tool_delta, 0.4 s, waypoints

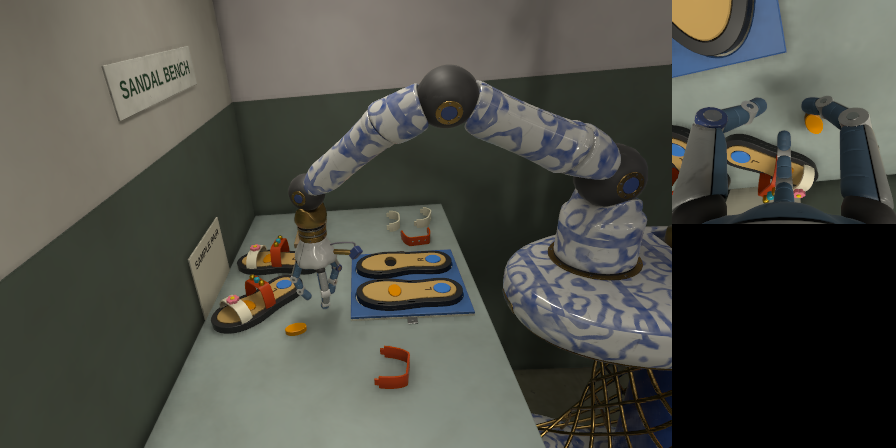R -86 573 809, 1 100 0, -69 1 -72, 46, tips 0 -31 147, 27 16 147, -27 15 147. Base. Camera 638, -4 44 90, 100 9 0

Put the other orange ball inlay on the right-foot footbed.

R483568517499500505501t500500500i500500500m500500500 B500500500
